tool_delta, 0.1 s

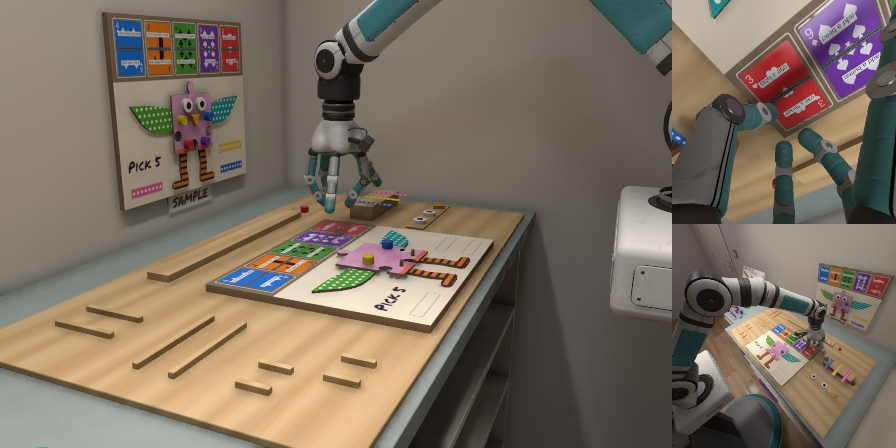R 3 264 1134, -1 100 1, -91 -2 42, 29, tips 0 -23 146, 111 -36 131, 13 18 146, -13 18 147, -112 -36 129. Base. Camera 336, 0 27 96, 100 0 0

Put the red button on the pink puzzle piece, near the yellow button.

R462544501499499501501t500501500i503499497m500499500r500499500l500500500 B500500500
